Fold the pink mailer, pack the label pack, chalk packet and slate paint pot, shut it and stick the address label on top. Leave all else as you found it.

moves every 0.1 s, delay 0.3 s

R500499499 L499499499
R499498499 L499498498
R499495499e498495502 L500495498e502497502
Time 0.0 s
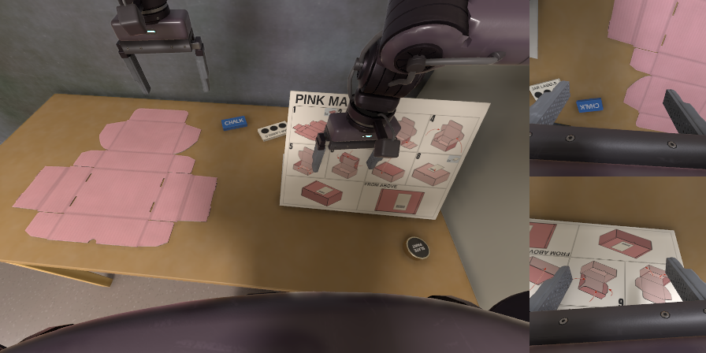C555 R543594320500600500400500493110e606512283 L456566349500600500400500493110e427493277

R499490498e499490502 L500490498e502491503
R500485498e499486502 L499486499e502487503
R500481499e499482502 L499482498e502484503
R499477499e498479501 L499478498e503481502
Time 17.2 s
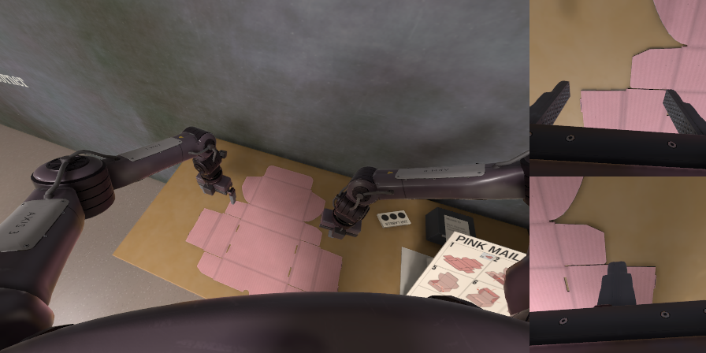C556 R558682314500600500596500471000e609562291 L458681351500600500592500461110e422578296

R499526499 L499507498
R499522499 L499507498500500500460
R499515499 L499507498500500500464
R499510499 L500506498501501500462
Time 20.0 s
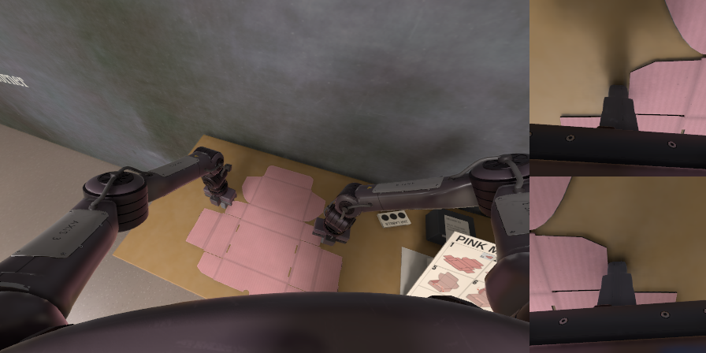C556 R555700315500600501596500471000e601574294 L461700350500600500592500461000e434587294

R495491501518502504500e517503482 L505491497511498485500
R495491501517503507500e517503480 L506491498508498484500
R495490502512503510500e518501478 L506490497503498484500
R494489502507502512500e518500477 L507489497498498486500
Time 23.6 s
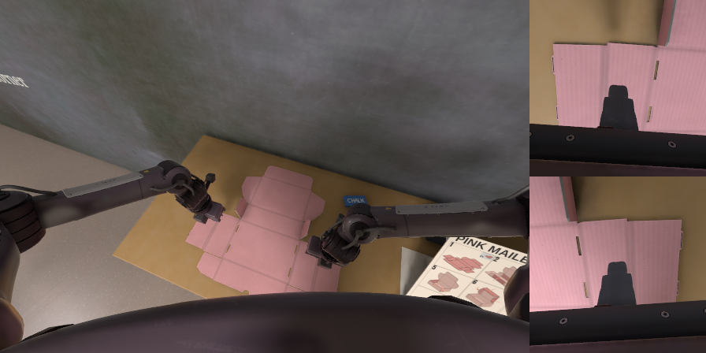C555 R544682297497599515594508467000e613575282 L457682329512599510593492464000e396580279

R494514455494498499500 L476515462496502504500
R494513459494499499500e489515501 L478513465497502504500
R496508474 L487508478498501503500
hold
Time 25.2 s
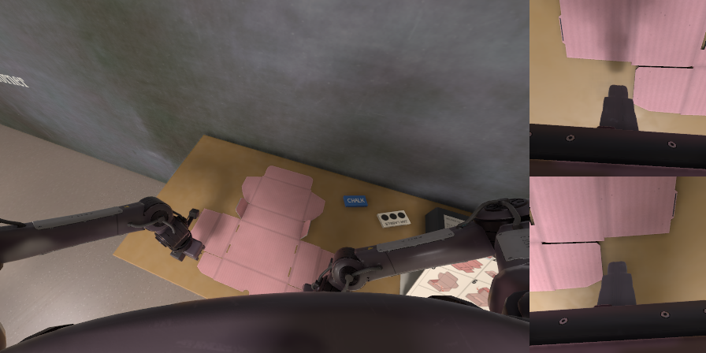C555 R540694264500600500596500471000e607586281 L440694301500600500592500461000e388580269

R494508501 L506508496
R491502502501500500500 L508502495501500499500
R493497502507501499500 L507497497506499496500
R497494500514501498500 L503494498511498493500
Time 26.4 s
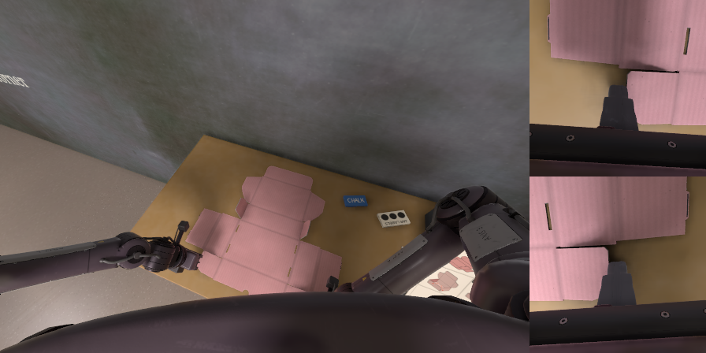C555 R536697265500595530594510469000e596590289 L443696300520595523593490464000e381578256

R499490502506502511500e515507478 L508490495496499488500
R496489504506501512500e511502487 L508490497496499488500
R493489505505500511500e508500492 L509490498496500489500
R491490505503500508500e506499494 L511490498497500492500
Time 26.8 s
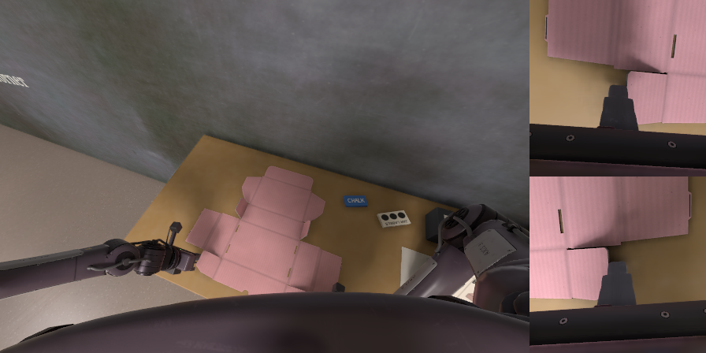C555 R535694265492592538592522467000e599594283 L444693299531592525592478466000e378576252

R488491506502500505500e504500495 L514491497498500496500
R487492506500500500500e503502494 L516491496500500500500
R485492505499500497500e500505493 L517491494502500503500
R482493504499500495500e496509494 L517493491502500505500
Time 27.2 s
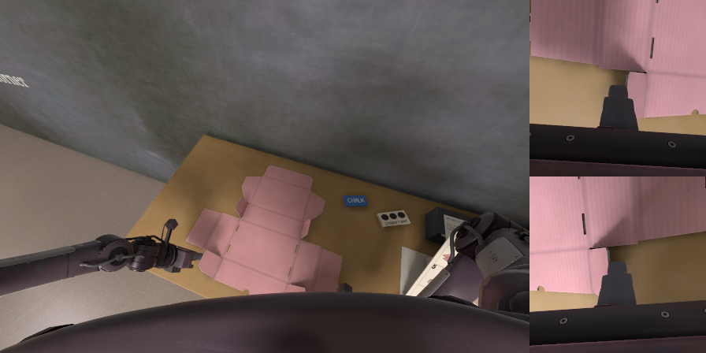C555 R532689268480588543588536468000e603595278 L448689298543588520588464469000e377574251

R480495503498500494500e492512493 L518495489502500506500
R481496504498500495500e492512493 L519497491502500505500
R481498505499500496500 L520499492502500504500
R482502506499500498500 L520502492
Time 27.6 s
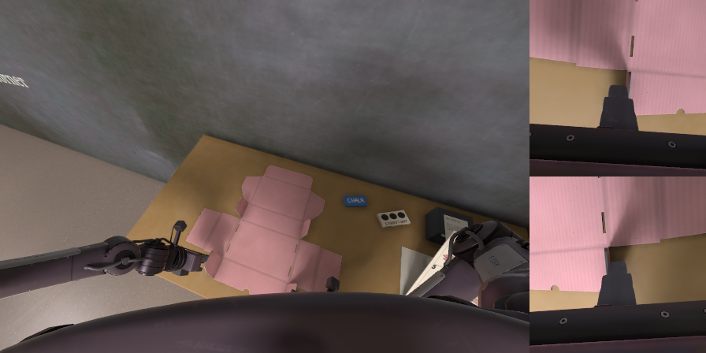C555 R525687270484589542590531468000e602597275 L455686295539589522589469468000e377575251

R481506506 L520506491
R484510506 L518510492
R485512504 L516512493
R489512503 L512512495e509510509
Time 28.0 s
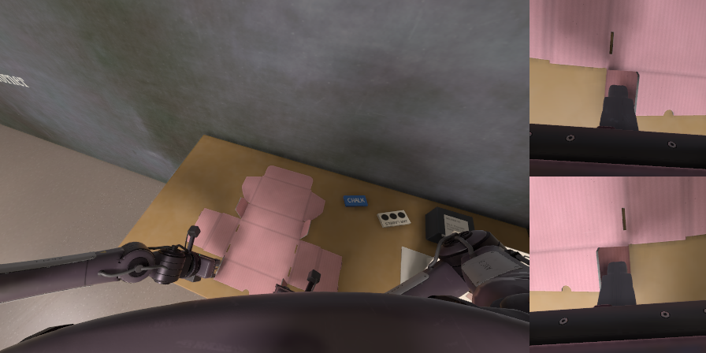C555 R516687273489591540591525467000e598602273 L464686292535591524591474467000e380578254

R492511502 L509511496
R495510501 L506509498
R499502500 L501502499499500501500
R508481497497499502500 L493482504496501502500
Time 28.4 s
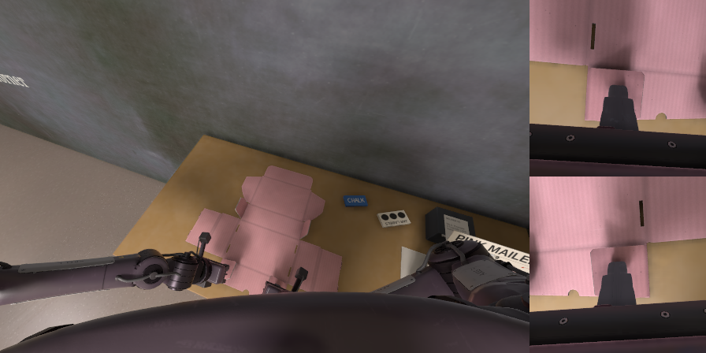C555 R510692275489591540591526467000e595607270 L470692290535591524591474467000e384584257

R518465496493498503500 L485465509494502502500
R525462496492498503500 L481461512492502503500
R530468497492498503500 L478468516492503504500
R537483500492497502500 L473483525492503504500
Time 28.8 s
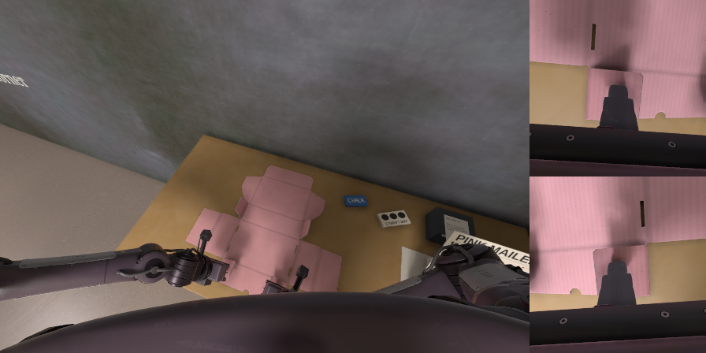C555 R512688275487592537591526467000e597606269 L469688291533592520591474467000e384584258

R545498503492497500500 L469497531492502505500
R547506505492498499500 L468505534494502506500
R546510505492498498500 L469509534495502506500
R546514505492497496500 L470513533497502507500
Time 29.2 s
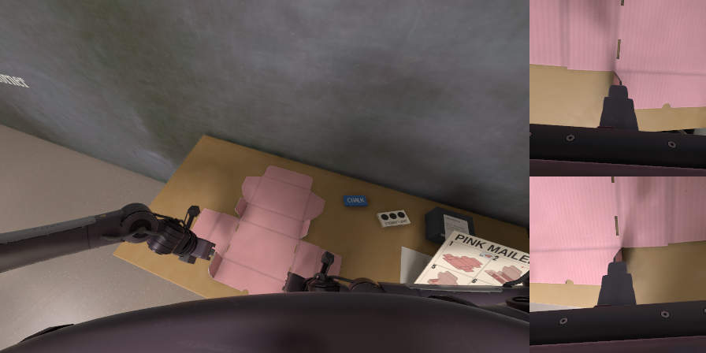C555 R526677275483595524591525467000e617593255 L457678301529595508591475467000e380574261

R545517506492497495500 L471516533498502509500e518503525
R544520506493498493500 L472519533499503511500e521503527
R543521507494498492500 L473520533500503511500
R542521508493497492500 L473520533501503511500
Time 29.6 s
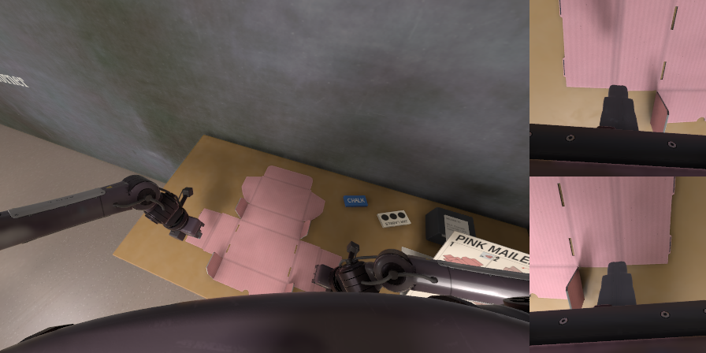C555 R546683278486598512593517468000e625580252 L443683315519598500592482466000e385575268

R537518507494497493500 L476517529501502509500
R521510503497498496500 L486509515501501505500
L496501503
hold
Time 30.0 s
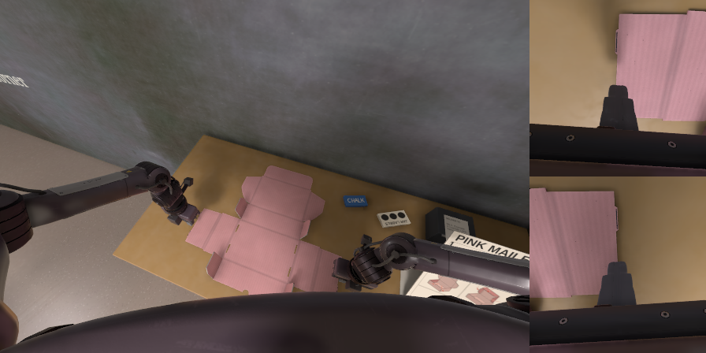C555 R565692281497600501595503470000e625578253 L431692330503600500592497461000e395577279

hold
hold
hold
R499500501 L500501500
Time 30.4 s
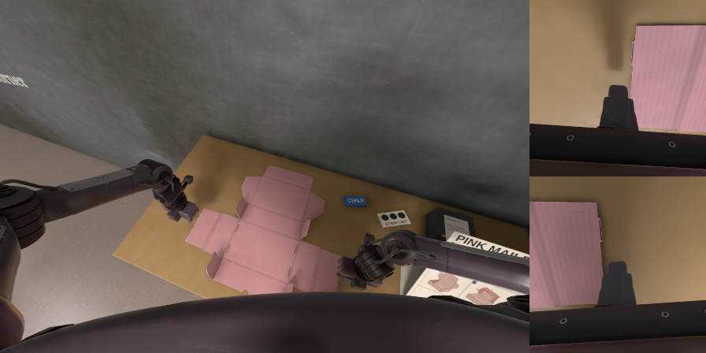C555 R569693282499600500596500471000e625578253 L429693332500600500592500461000e398578282

L500501500
hold
hold
R499506499 L501506498
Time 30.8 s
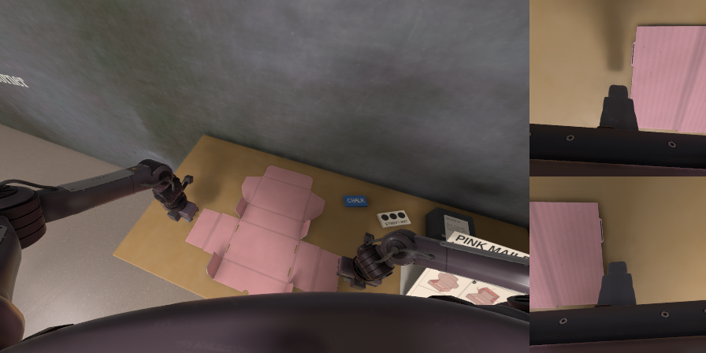C555 R568693282499600500596500471000e624579254 L429693333500600500592500461000e398578282

R498512499 L502512498
R498514499 L503514498
R497513500500501499500 L503513498
R494508501 L506508496
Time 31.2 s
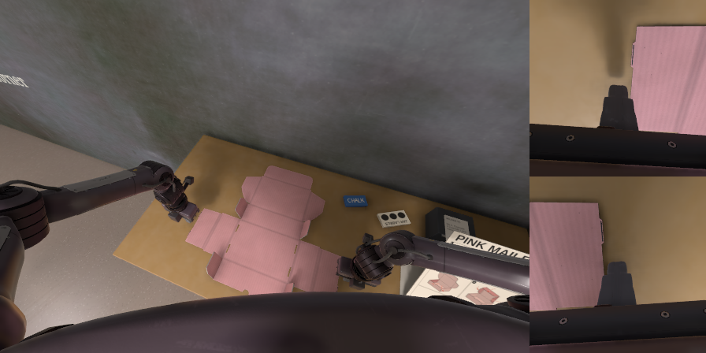C555 R568695282500600500596500471000e624580254 L429695333500600500592500461000e399579282

R492502501501500500500 L509501496501500500500
R492497502507500500500 L506498496506500497500
R495494501514500499500 L504495497511500492500
R494491500517501500500 L505492497513500489500
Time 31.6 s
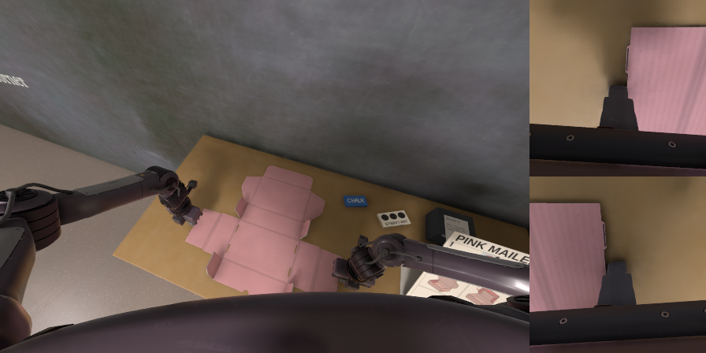C555 R566700282501600500596499471000e622584255 L431700332500600500592500461000e401582283

R493489500518501502500 L506490497512499486500
R493489501518502505500 L506489497510499484500
R495488502517502508500 L507489498509499483500
R495486502513502510500 L508488498504499484500
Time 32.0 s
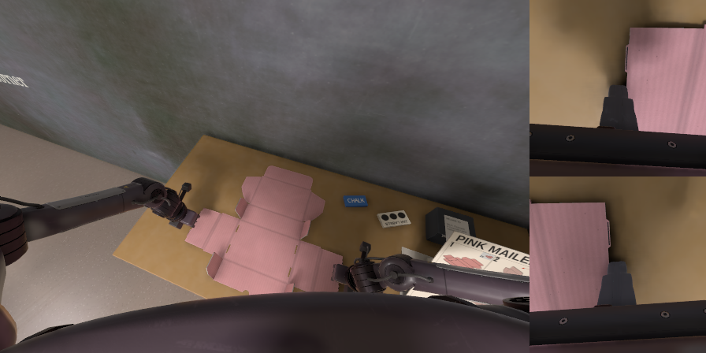C555 R566698283503598519595503470000e624581251 L432698332510598516593497462000e393580275

R495484502508501512500 L507485497498499486500
R493483503505501513500 L507482497495499487500
R493481503504501512500 L509481497495499489500
R490477502503501509500 L510478495497499492500
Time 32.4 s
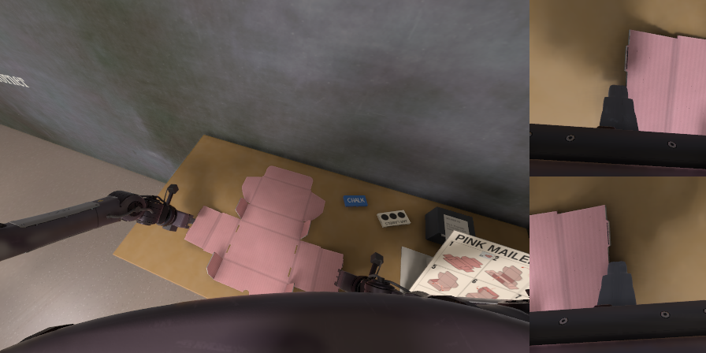C555 R565694283495593537593518469000e627576248 L433694332529592526591482464000e385578266

R488476502502502506500 L512476494498499494500
R485475504 L515475493
R481476507 L519475494
R477477510 L524478493500500500500
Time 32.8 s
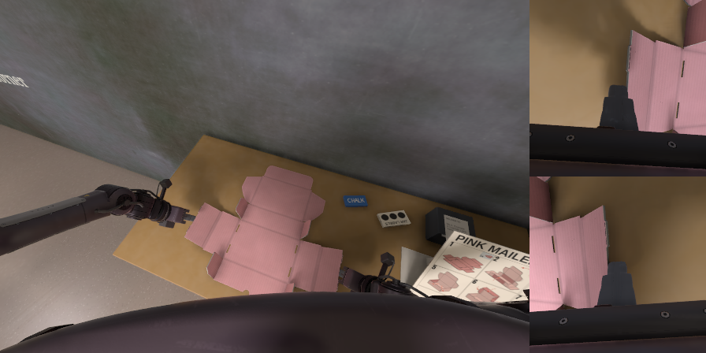C555 R561684284480588543588536469000e629569246 L436684330543588521588465467000e382575263

R472479513500500499500 L530480491500500501500
R466482513500500498500 L534482487501500502500
R462484511499500498500 L537484484501500502500
R461486511 L538487483e505501509
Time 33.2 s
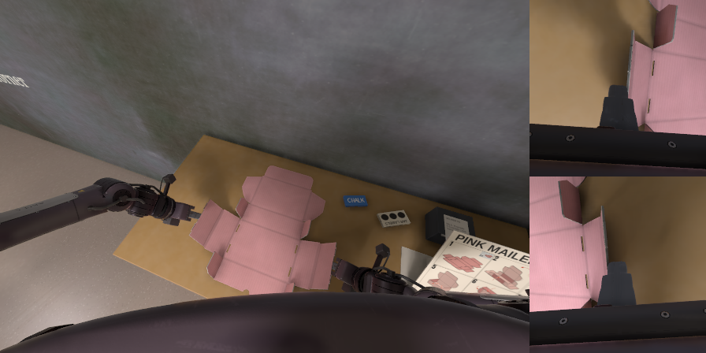C555 R553674288479588544587537468000e630566247 L446674328544587520587463468000e380572261

R461489512 L538490483e508503513
R461496513 L538495484
R462501513 L538501485
R463506513 L537507486
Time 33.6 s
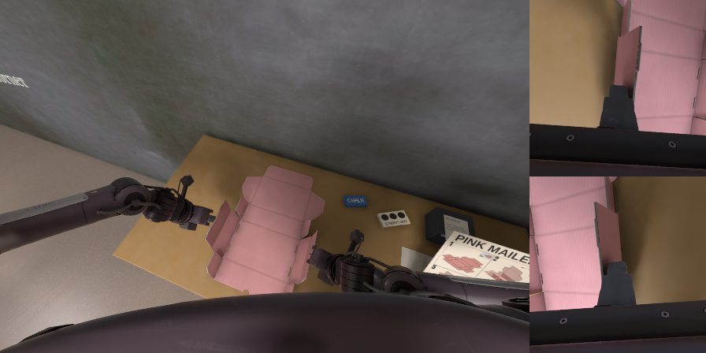C555 R536667294481588543588534467000e626577250 L462668321542588521588466468000e381572263

R465511512501500502500 L535511486500500498500
R469515510 L531514487499500498500
R477514507501499502500 L523513490499500498500
R502498498499499500500 L499499500499501501500
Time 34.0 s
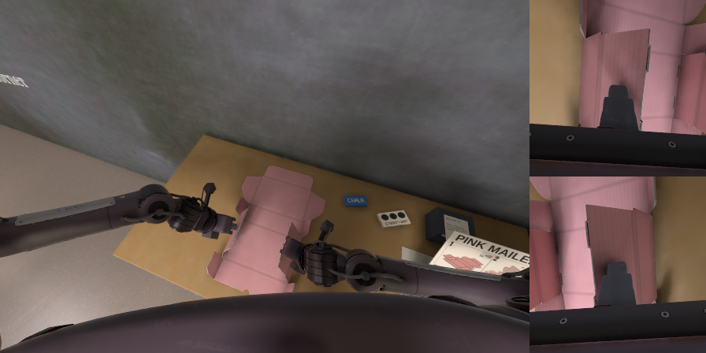C555 R519669300481588543588535467000e616593255 L478669315542588521588465468000e386577269

R527481490497499498500 L474482510499501504500
R537473486495499498500 L465472515498501505500
R536472488495498498510 L465471514498502505510
R534476496494498500500e516478494 L468474509499501503509
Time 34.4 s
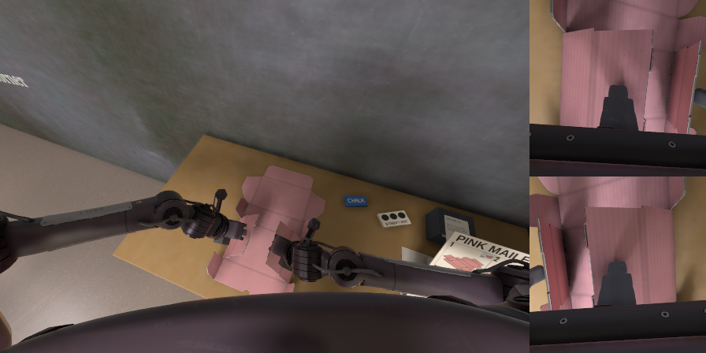C555 R516670301480589542588535468000e610600257 L483671313542588519588465468000e390581271

R531483506493498501519 L472480501501499500513
R526498519493498502500 L478492487507497496500
R520514530493498503529 L483503475513495493518
R517523532493497504500 L485509468515494493500
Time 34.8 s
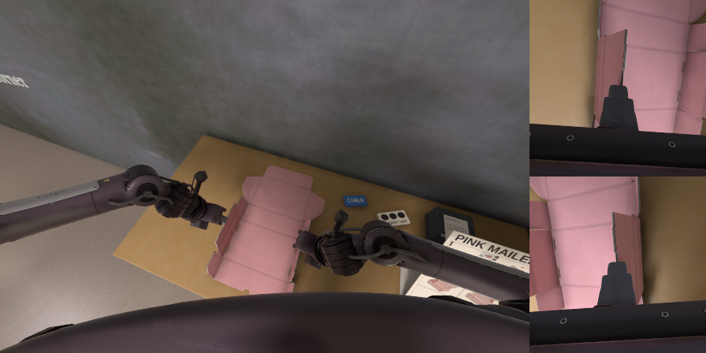C555 R530659299480592534589532468000e619589251 L468659319538591517589469468000e384572269

R516525529492496505514 L485509468516494493516
R514523525488496505500 L487510470516494492500
R509519519485495505500 L488512473516494492505
R505514515484495504500 L489513475516494493500
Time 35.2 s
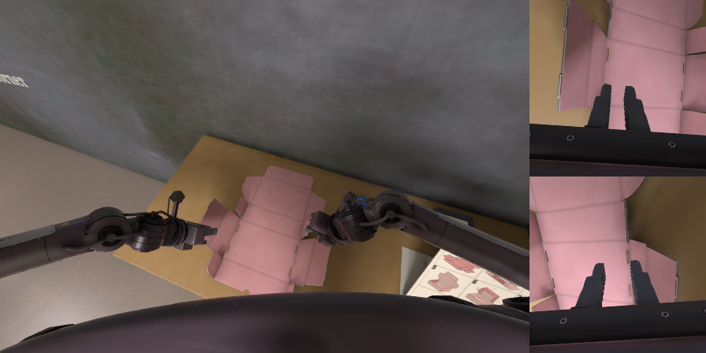C555 R540666312474594523589533468034e621586254 L461661308544582536589467468022e375567249

R503511511484495503503 L490514476516493493505
R502508509483495504500e476507534 L491515477516493493500
R501506507483495504500e475500539 L493516478517493494503
R501505507484494503500e473496541 L495517480517494496500
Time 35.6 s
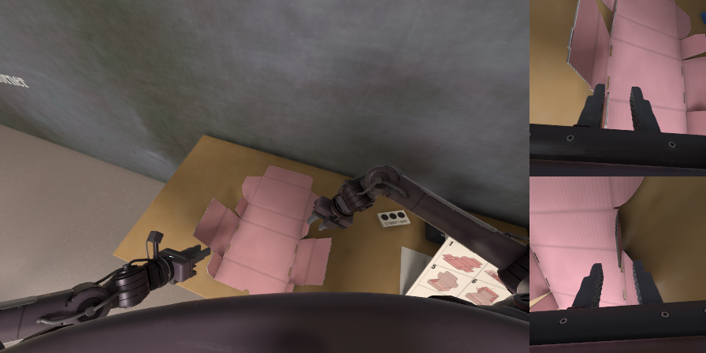C555 R543674321466594499589532467037e613593264 L455666296548566558588464468034e372566237

R501506506484494503503e469491543 L498518483517494497500e522546501
R501505506484495503500e466484545 L500518486516494497500e526547499
R501505505485496503500e461478546 L501517489515495498500e528543492
R504502506490497502500e466480535 L502518489515495499503e532542481
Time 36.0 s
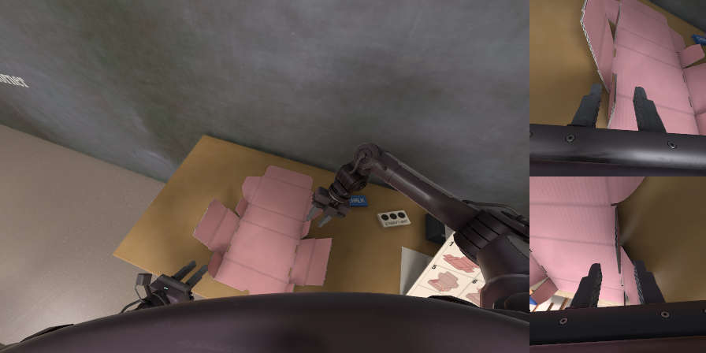C555 R543677324462588472590529467040e603593280 L452674287546546576588466467037e376579235

R505499505497499500500 L502520488516494499500e540543470
L502516488513495500500e536533472
R501499497 L501507492506497501500
hold
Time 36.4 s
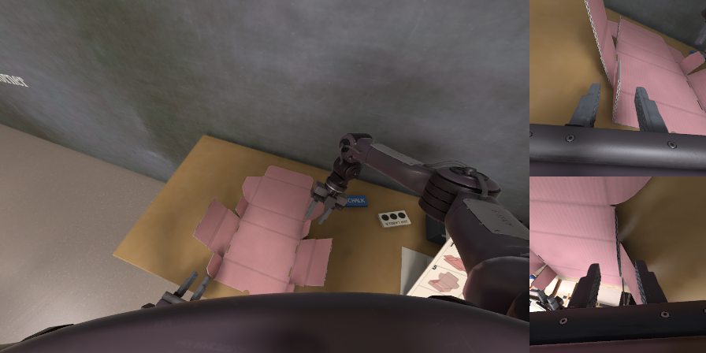C556 R544679327461580454591526467040e588585297 L453683281541525588589471466040e389599231

L499501501
hold
hold
hold
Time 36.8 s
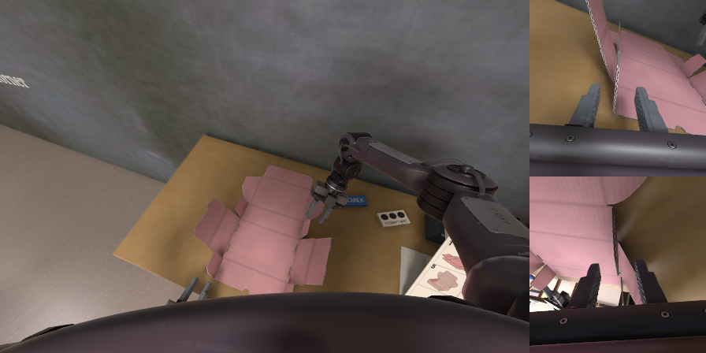C555 R544679328461580455591526467040e586585299 L453686279538517591591474467040e398608224

hold
R501499496 L500499498
R501499496 L500499498
hold
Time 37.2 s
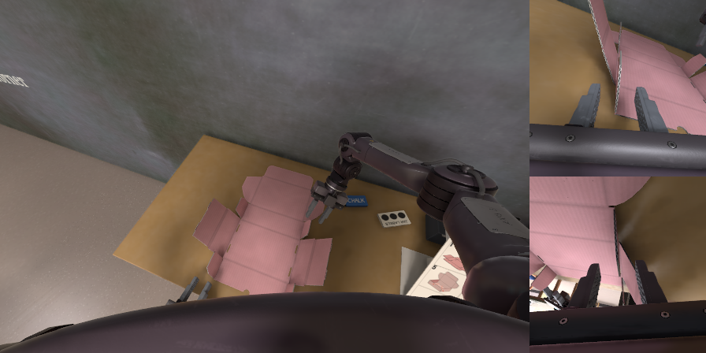C555 R544679327461580454591526467040e587585298 L453686279538517591591474467040e399608224

R501499499
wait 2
R496513498500500501492e488501505 L504501509500500499495
R493526498501500502484e477504508 L508503519500500499489e503502501
R491531500501500502500e469507508 L509504523500500499500e504502499
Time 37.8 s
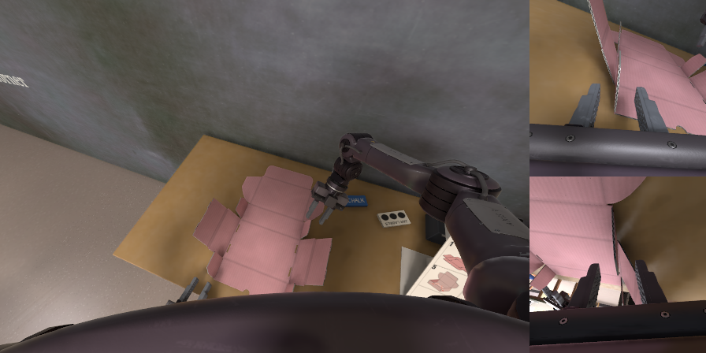C555 R544679327461580454591526467040e588585298 L453686279538517591591474467040e398608224

R492529500501500502500e466509507 L509504522500500499484e504503501
R495517500 L509504521499500499500e504504505
L509503519499500499500
L506501511500500499500
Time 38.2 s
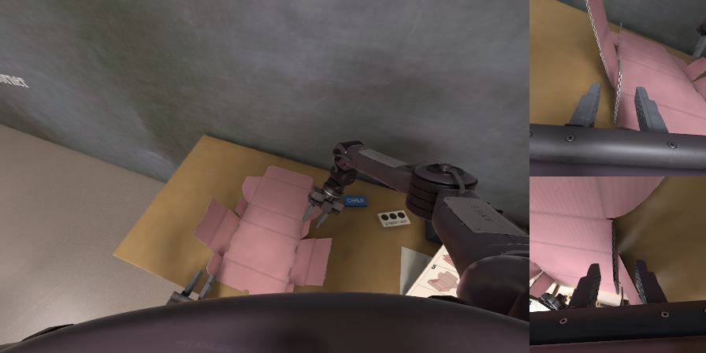C555 R542688326459579455590528467035e579587300 L456687286538517591590473467040e399609224

hold
hold
R499499497500500500476 L499500499500500500476
L499500500
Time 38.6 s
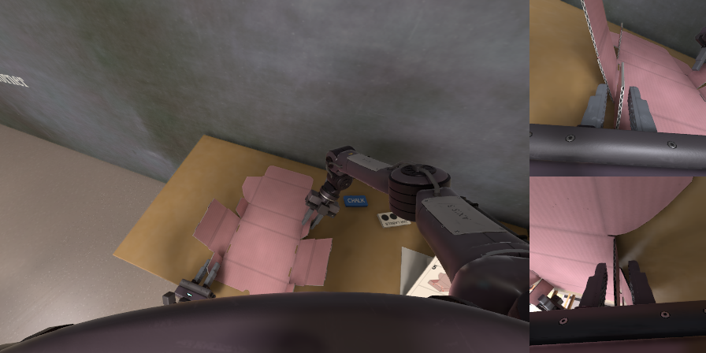C555 R541693327458579455590529467024e574588301 L459689294538517591590471468024e402610226

hold
hold
hold
hold
